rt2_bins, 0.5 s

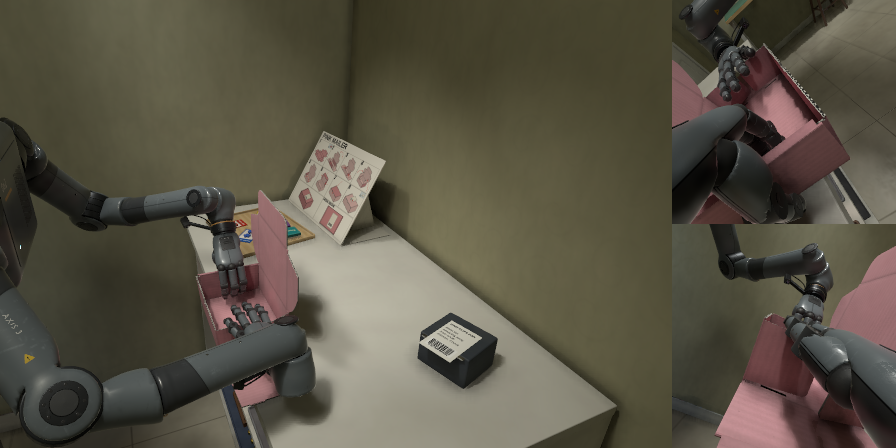R 488 -161 5, -22 55 -81, 11 84 54, 27, tips 57 104 74, 33 143 97, 6 152 101, -22 144 97. L 503 75 29, 0 1 -100, -1 100 1, 37, tips 17 -20 124, 26 -74 125, 6 -74 125, -15 -74 121. Base. Camera 327 -946 681, 39 82 -42, 91 -41 3

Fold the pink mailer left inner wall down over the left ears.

0 128 128 129 128 128 128 181 127 128 128 128 128 128 128 128 128 128 129 127 128 124 128 131 129 128 117 128 132 128 129 124 128 128 124 128 127 124 128 128 128 128
